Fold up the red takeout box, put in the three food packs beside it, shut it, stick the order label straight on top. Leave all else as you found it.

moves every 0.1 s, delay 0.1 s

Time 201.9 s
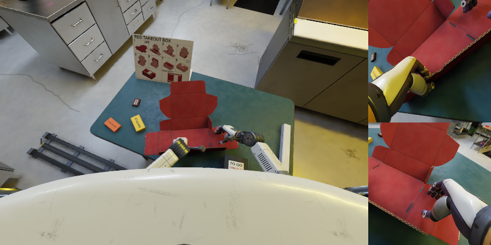C562 R556693327460591488480504598047t515516624i521578625m504578625r488578622l473580609e599621234 L500697309501597476499476403000t515467623i518453623m504454622r488453622l473451609e439632241 E500562

R523501469498498499500
R497501465
R473501478
R464500503
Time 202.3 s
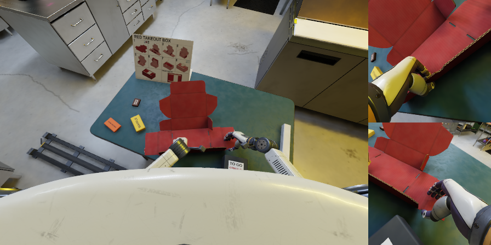C562 R564693318461591485478506597047t515516624i521578625m504578625r488578622l473580609e603617228 L499697309500597476499476403000t515467622i518453623m504454622r488453622l473451609e439632240 E500562

R468501532
R475501548
R472501547
R463501532
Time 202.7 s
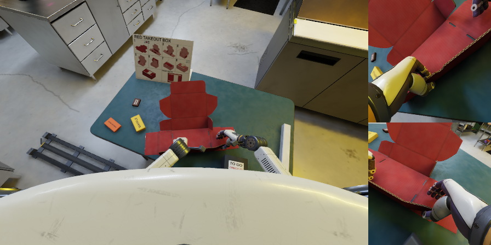C562 R551693327461591485478507597049t515514624i521578625m504578625r488578622l473580609e594623237 L500697310500597476499476403000t515466622i518453623m504454622r488453622l473451609e439632241 E500562

R456500515
R454500499t500503500
R457500484
R466501477t502503500
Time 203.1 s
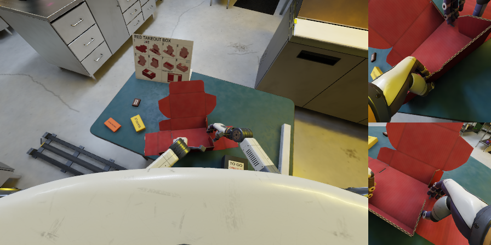C562 R535693331461591485478507597047t513515624i521577625m504578625r488578622l473580609e584628239 L500697310500597476499476403000t515466622i518453623m504454622r488453622l473451609e439632241 E500562

R481501483
hold
Rt502500500
R500501501
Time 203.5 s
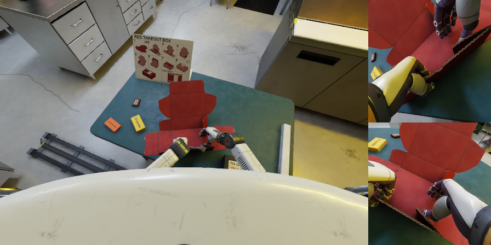C562 R528693325461591485478506597045t515518624i521577625m504578625r488578622l473580609e581628235 L500697310500597476499476403000t515466622i518453623m504454623r488453622l473451609e439632241 E500562

R501500501t501499500
R506484503502499496500
R513464505505497492500t501498500e507498493
R515448510507496489500
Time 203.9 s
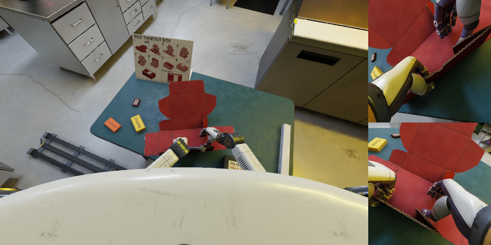C562 R529692325463592485478506597045t516518624i521577625m504578625r488578622l473580609e582628234 L500697310500597476499476403000t515466622i518453623m504454622r488453622l473451609e439632240 E500562

R513445513506495489500t500497500
R510452526503496490500
R509460540499498492500t499499500
R507469551496500494500
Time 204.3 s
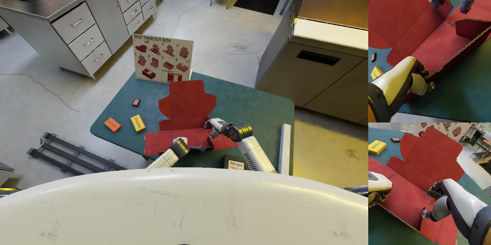C562 R534672331476597492473502596047t516515624i521577625m504578625r488578622l473580609e585627236 L499697310500597476499476403000t515466622i518453623m504454623r488453622l473451609e439632241 E500562

R507472555495500495500t499501500
R507476557495500496500
R508480559495501496500
R508487559494501495500
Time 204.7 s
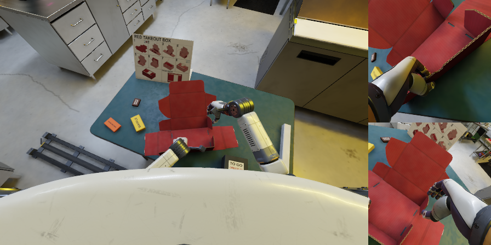C562 R537661350483598486473509596047t515516624i521578625m504578625r488578622l473580609e584626258 L500697310500597476499476403000t515466622i518453623m504454623r488453622l473451609e439632240 E500562

R508491560494501495500
R509495561494500494500
R508499560495501494500
R505511556495501495500
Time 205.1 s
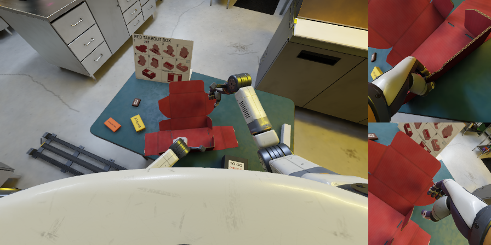C562 R541656374490597478475519595047t515516624i521578625m504578625r488578622l473580609e576615288 L500697310500597476499476403000t515466622i518453623m504454623r488453622l473451609e439632240 E500562

R500525549495501495500
R495533525
R492531496
R495514473500496499500
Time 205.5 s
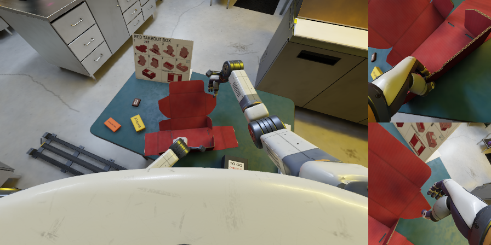C562 R541663389495596472477526594047t515516624i521578625m504578625r488578622l473580609e569606300 L500697309500597476499476403000t515466622i518453623m504454622r488453622l473451609e439632240 E500562

R501491466501490500500
R505475466500485500500
R506473464500483500500
R506474463499482500500
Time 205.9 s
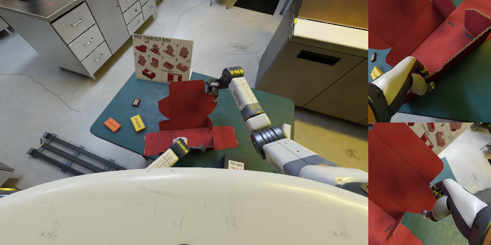C562 R541662378498596473467525591047t515516624i521578625m504578625r488578622l473580609e574613292 L499697310500597476499476403000t515466622i518453623m504454623r488453622l473451609e439632241 E500562

R507477461499482500500
R507481461499482500500
R507486462499483501500
R506490465499485501500
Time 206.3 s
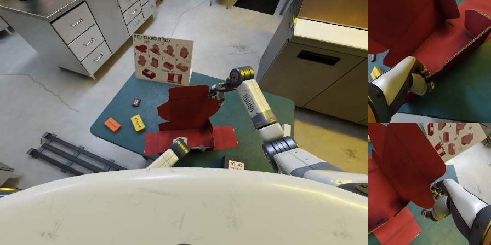C562 R544652361506596473445526580047t515516624i521578625m504578625r488578622l473580609e586616281 L500697310500597476499476403000t515466622i518453623m504454622r488453622l473451609e439632240 E500562

R506493468499487500500
R504496477499491500500
hold
hold
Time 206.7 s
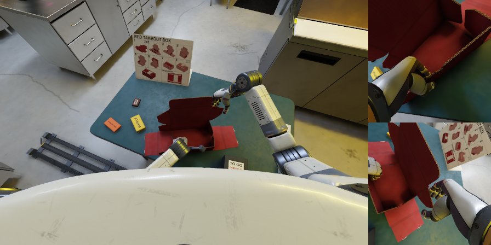C562 R546649350510596474434526570047t515516624i521578625m504578625r488578622l473580609e591616276 L499697310500597476499476403000t515466622i518453623m504454623r488453622l473451609e439632241 E500562

hold
hold
R501500503t500497500i500502500m500503500r500503500l500503500
R501500505t500492500i500507500m500508500r500508500l500506500
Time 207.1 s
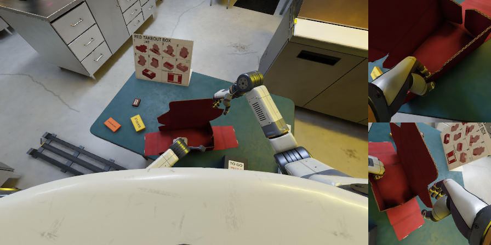C562 R546649350510596474433526570047t515516624i521578625m504578625r488578622l473580609e591616276 L500697310500597476499476403000t515466622i518453623m504454623r488453622l473451609e439632240 E500562

R502499506m500507500
R504498507501499501500
R516494510504496506500l500501500
R530491512509493511500l500501500
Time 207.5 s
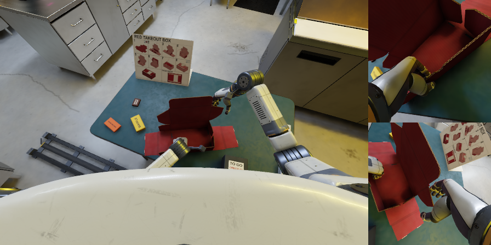C562 R547649351510596474433525570061t515509624i521585625m504585625r488586622l473586609e591616277 L500697310500597476499476403000t515466622i518453623m504454622r488453622l473451609e439632240 E500562

R540497501511492514500l500501500
R540508486512492515500l500501500
R536516475512491515500l500501500
R534520472513491515500e515506449
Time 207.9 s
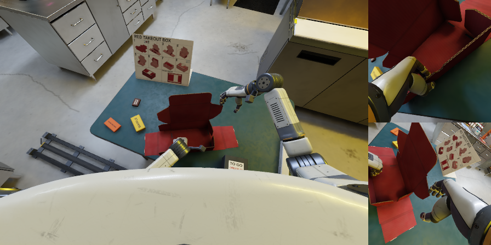C562 R558647352496599487424505565062t515508624i521585625m504585625r488586622l472587609e600615268 L499697309500597476499476403000t515466622i518453623m504454622r488453622l473451609e439632240 E500562

R530526471512491515500e506507453
R526532471512492515500
R521537470512491515500
R519539470512491515500
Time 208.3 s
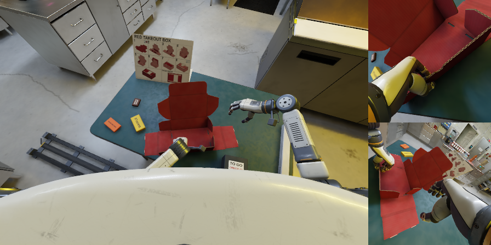C562 R571658340474596503419476553062t515508624i521585625m504585625r488586622l472588609e603618247 L499697310500597476499476403000t515466622i518453623m504454623r488453622l473451609e439632240 E500562

R518541470512491515500
R518541471512491515500
R518542471513491515500
R516543473512491514500
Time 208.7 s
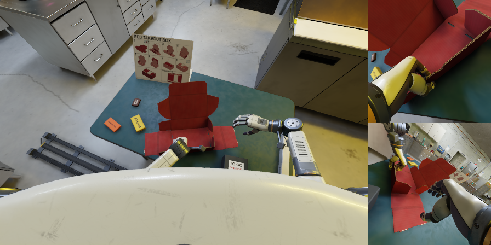C562 R577673329454588514421452538062t515508624i521585625m504585625r488586622l472588609e599621242 L500697310500597476499476403000t515466622i518453623m504454623r488453622l473451609e439632241 E500562

R509549481509493510500
R501550492506496506500
R496537499
hold
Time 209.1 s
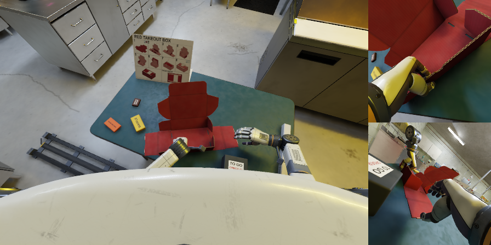C562 R579688323442579520425439526062t515508624i521585625m504585625r488586622l472588609e596622251 L499697310500597476499476403000t515466622i518453623m504454623r488453622l473451609e439632241 E500562

R500504501499499499500
hold
R501501501
hold
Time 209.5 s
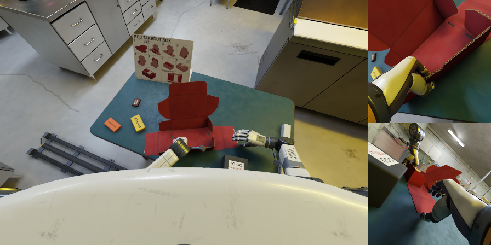C562 R579692323442579520425438525062t515508624i521585625m504585625r488586622l472588609e595622255 L499697310500597476499476403000t515466622i518453623m504454623r488453622l473451609e439632241 E500562

R500501500 L497496499
R499500499 L497474501e492499502
R499499498 L498464502e489499507
L499473502i502512494m501504497
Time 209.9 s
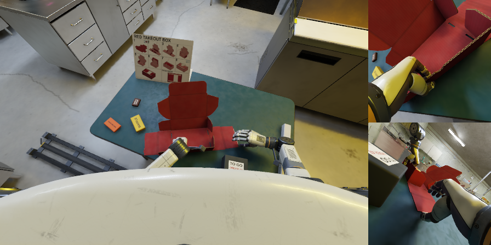C562 R579692322442579519425439526062t515508624i521585625m504585625r488586622l472588609e595622254 L499694309500597475499475403000t515465622i518451624m504452623r488453622l473451609e438632240 E500562

R489500503 Lt503477491i502515494m501507497
R469500512
R461499516 L500509499e496499504
R471497513 L500525498e496499505
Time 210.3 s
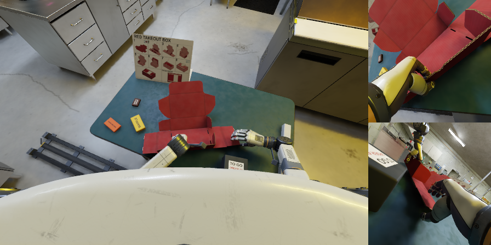C562 R572691324442579519425439526062t515508624i521585625m504585625r488586622l472588609e591624252 L499687310500597476500476403000t515466623i519452625m505453624r488453622l473451609e435631242 E500562

R486490508500500499500 L500534497
R489481503499499498500t502504501 L503530498
R486471500499497496500t503505501 L504519499
R480462497498493494500t503505501
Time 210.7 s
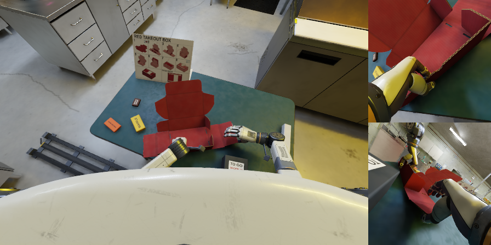C562 R566687327443580518424441525065t513506624i521585625m504585625r488586622l472588609e591624248 L498697309500597476500476403000t515467623i519453624m505454623r488453622l473451609e436631243 E500562

R472460497498490493500 L502510498
R466461497498488493500t502504500
R462468497498488493500
R456472496498487492500t501503500
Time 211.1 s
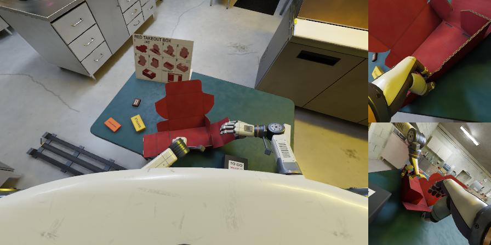C562 R556672325450586510416449516062t516508625i521585625m504585625r488586622l472588609e593624243 L499697310500597476500476403000t515467623i519454624m505455623r488453622l473451609e436631244 E500562

R450479495499488492500
R445485495499491494500t500502500
R446496495499494497500
R451507496500496498500t498501500
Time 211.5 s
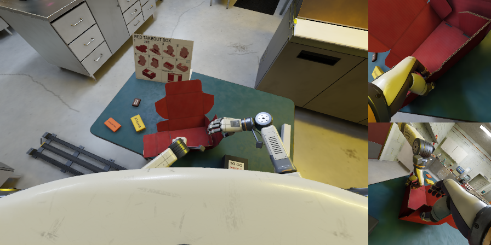C562 R537665322458591502409458504061t517509625i521585625m504585625r488586622l472588609e590625245 L499697310500597476500476403000t515467623i519454624m505455623r488453622l473451609e436631244 E500562

R463512498
R481509500500499499500
Rt497502500
R500502502
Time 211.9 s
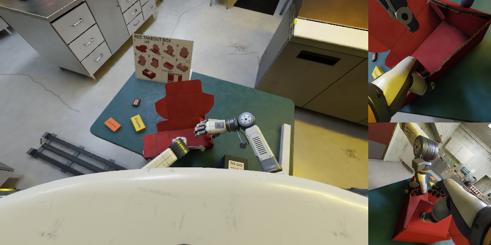C562 R525667321460592501408460502064t517506625i521585625m504585625r488586622l472588609e585627246 L499697310500597476500476403000t515467623i519454624m505455623r488453622l473451609e436631244 E500562

hold
R502499504500501500500t496500500i500504500m500504500r500504500l500504499
R511487516497505496500
R520474530495511491500t496500500m500504500
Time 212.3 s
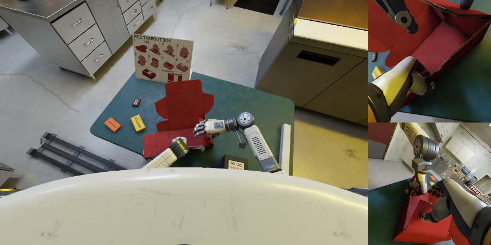C562 R525667321461592500408461502065t517506625i521586625m504586625r488587622l472589609e585627246 L498697310500597476500476403000t515467623i519454624m505455623r488453622l473451609e436631244 E500562

R521462542494514487500t497500500l501500500
R514459546494514486500l500500501
R509465550494514487500
R510475555494513487500t501500500
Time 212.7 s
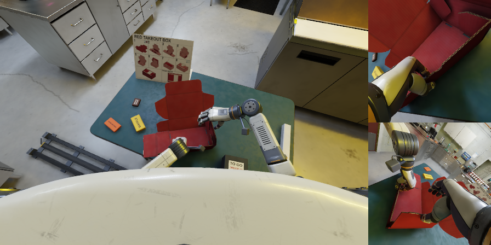C562 R531655333474597499405475518070t513504624i521589625m504590625r488590622l473592608e589624256 L498697310500597476500476403000t515467623i519454624m505455623r488453622l473451609e436631244 E500562

R515489558494513488500t502499500
R518498561494511489500
R520505561495511490500
R520506560496510490500
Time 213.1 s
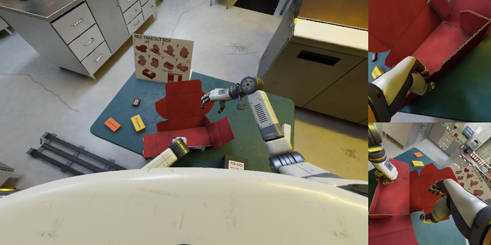C562 R537649357491599493407494537070t514504625i521589625m504590625r488590622l473590609e586617280 L499697310500597476500476403000t515467623i519454624m505455623r488453622l473451609e436631244 E500562

R520506560496511489500
R518509561496511489500
R510518556496511490500
R501529549496510490500
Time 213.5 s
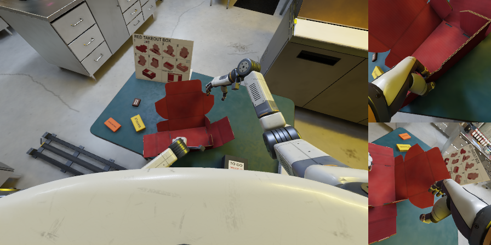C562 R544651376502599489413507548070t515504625i521589625m504590625r488590622l473590609e581608294 L499697310500597476500476403000t515467623i519454624m505455623r488453622l473451609e436631244 E500562

R494533524497507492500
R492530497
R497514471501500500500
R504492458503499503500
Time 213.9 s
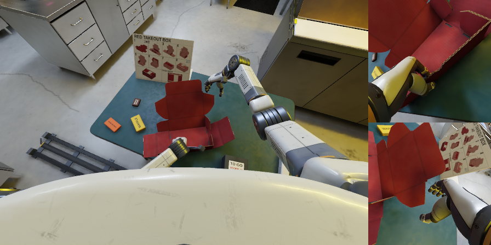C562 R543661386511598483419518556070t515504625i521589625m504590625r488590622l473590609e573602304 L499697310500597476499476403000t515467623i519454624m505455623r488453622l473451609e436631243 E500562

R508477451503498505500
R509476448503498505500
R509482447502498505500
R509488447502498505500e525518449
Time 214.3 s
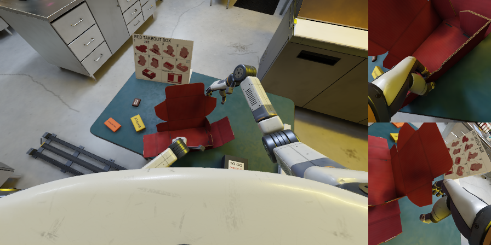C562 R544655370506599488417512555071t515504625i521590625m504590625r488590622l473590609e584613287 L498697310500597476500476403000t515467623i519454624m505455623r488453622l473451609e436631244 E500562

R509495449502498505500
R509501451502498505500
R509505454502498505500
R509507456502498505500
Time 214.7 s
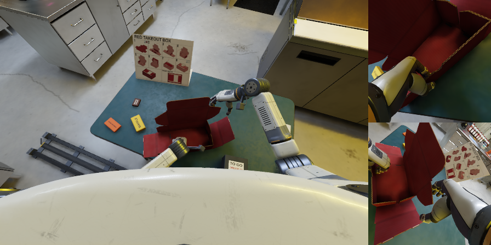C562 R548652348500600492416504553071t515504625i521590625m504590625r488590622l473590609e595620263 L499697310500597476500476403000t515467623i519454624m505455623r488453622l473451609e436631244 E500562

R506504476
R501500501i500499501
R498497521
R496496526
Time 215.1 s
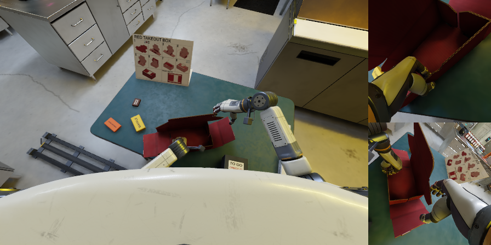C562 R549653340497600495415500552072t515504625i521591625m504590625r488590622l473590609e597620257 L498697310500597476500476403000t515467623i519454624m505455623r488453622l473451609e436631244 E500562

R497497525i501498500
R497499523i501498500 L502509497
R498501522
R498502522i500500499
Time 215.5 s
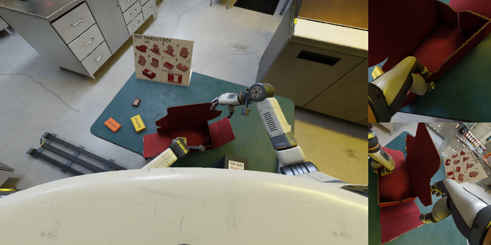C562 R548652349497600494415500552071t515504625i521589626m504590625r488590622l473590609e594619267 L499697310500597476500476403000t515467623i519454624m505455623r488453622l473451609e436631244 E500562

R498502519
R499502515499500499500i500501500
R499502511
R500502511
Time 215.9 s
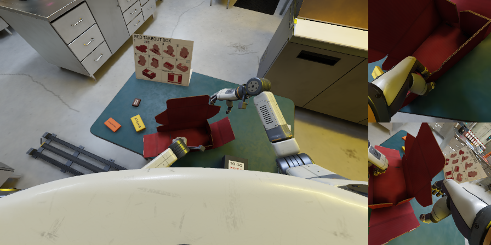C562 R547652355497600493415501552071t515504625i521589625m504590625r488590622l473590609e592618272 L499697310500597476500476403000t515467623i519454624m505455623r488453622l473451609e436631244 E500562

R499503510499500499500
R499503511
R499503511499500498500
R500502511
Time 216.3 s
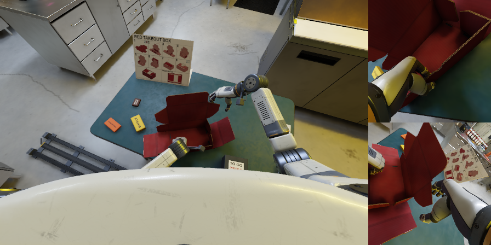C562 R546653359499600492415503552071t515504625i521590626m504590625r488590622l473590609e590617276 L499697310500597476500476403000t515467623i519454624m505455623r488453622l473451609e436631244 E500562

R500502511
R499503510499499499500
R499503511
R499503511499500498500
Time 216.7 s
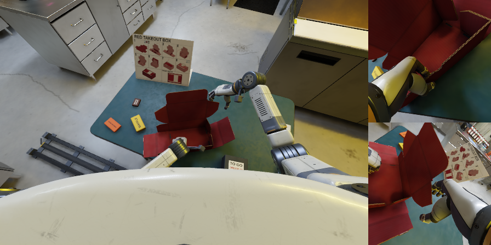C562 R546653362500600491415504552071t515504625i521590626m504590625r488590622l473590609e589616279 L499697310500597476500476403000t515467623i519454624m505455623r488453622l473451609e436631244 E500562

R499502511
R499502510499500499500
R500502508
hold
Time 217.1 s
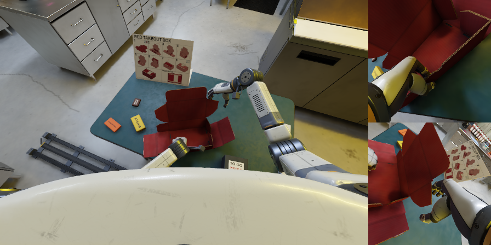C562 R545654365502600490415507552071t515504625i521590626m504590625r488590622l473590609e587615283 L499697310500597476500476403000t515467623i519454624m505455623r488453622l473451609e436631244 E500562

hold
hold
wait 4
R502502503
R502502505
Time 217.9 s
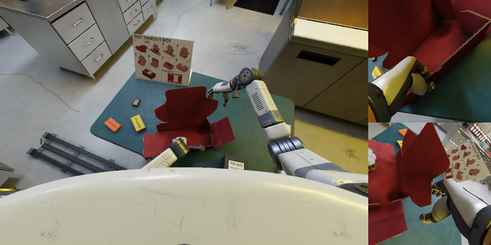C562 R545654366502599490414507551071t515504625i521590626m504590625r488590622l473590609e587614284 L499697310500597476500476403000t515467623i519454624m505455623r488453622l473451609e436631244 E500562

R502503507
R502502508
R506501512
R513499515
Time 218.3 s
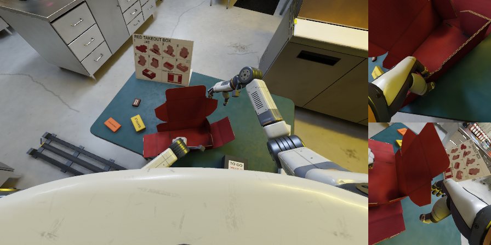C562 R546654368502599490414507551071t515504625i521590626m504590625r488590622l473590609e586613285 L499697310500597476500476403000t515467623i519454624m505455623r488453622l473451609e436631244 E500562

R528500516501498501500
R543503511502496503500
R549509497503494505500
R547515482503493506500
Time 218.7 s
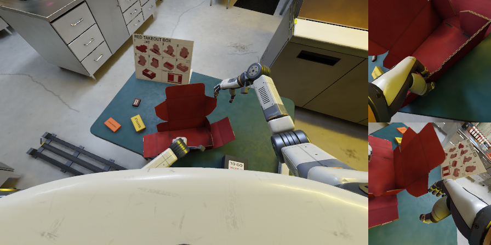C562 R557654373500600492413504549071t515504625i521590626m504590625r488590622l473590609e589610288 L499697310500597476500476403000t515467623i519454624m505455623r488453622l473451609e436631244 E500562

R541520469504491507500
R537522463504491507500e519511466
R535523461504491507500
R533523461503491507500
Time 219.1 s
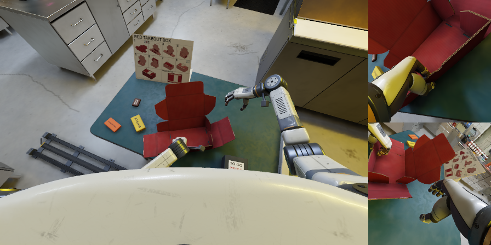C562 R573662360491600497408493537071t515504625i521590626m504590625r488590622l473590609e598613275 L499697310500597476500476403000t515467623i519454624m505455623r488453622l473451609e436631244 E500562

R531526461503490507500
R528529461504490508500
R523535462504491508500
R517539463504491508500
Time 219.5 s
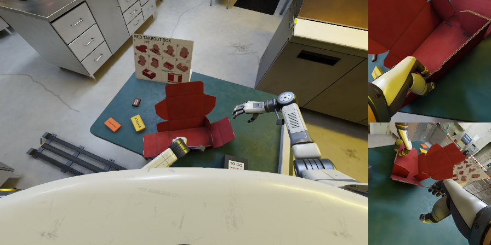C562 R582670347482598500405483526071t515504625i521590626m504590625r488590622l473590609e602614267 L499697310500597476500476403000t515467623i519454624m505455623r488453622l473451609e436631244 E500562

R512541464504490507500
R507539465504490507500
R489527472503492508500
R472514480502494508500
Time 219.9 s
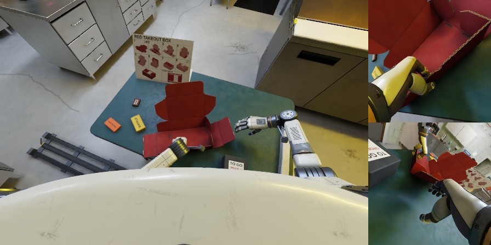C562 R586685333473596503405472513071t515504625i521590626m504590625r488590622l473590609e602616261 L499697310500597476500476403000t515467623i519454624m505455623r488453622l473451609e436631244 E500562

R473504490501496506500
R487501496
R498501501
hold
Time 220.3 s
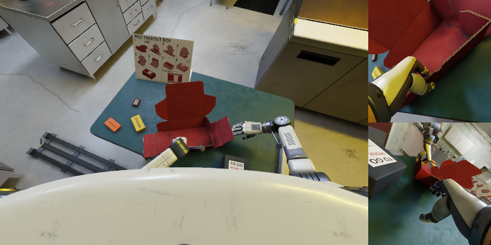C562 R578686329466594503406466509071t515504625i521590626m504590625r488590622l473590609e600619258 L499697310500597476500476403000t515467623i519454624m505455623r488453622l473451609e436631244 E500562

hold
Re505497500
Re513493500
Re519488500
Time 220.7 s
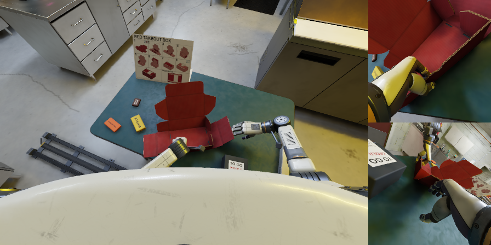C562 R578686329466594503406466509071t515504625i521590626m504590625r488590622l473590609e600619258 L499697310500597476500476403000t515467623i519454624m505455623r488453622l473451609e436631244 E500562

Re521485502
Re520484503
Re519484505
Re518484506
